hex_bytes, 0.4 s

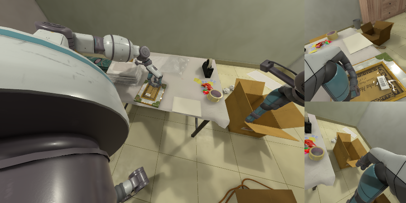R 419 328 209, 0 100 0, 88 0 47, 119, tips 21 -14 152, 30 130 154, 6 130 155. L 16 566 584, -9 96 -26, -95 0 33, 0, tips 24 -48 133, 28 -64 135, 9 -54 83. Camera 610, 0 79 61, 100 0 0

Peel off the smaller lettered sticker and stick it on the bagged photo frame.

8018008008008008000008008008008008008008008008007D37FF8AD800800800FFC80080080080080080080080580E
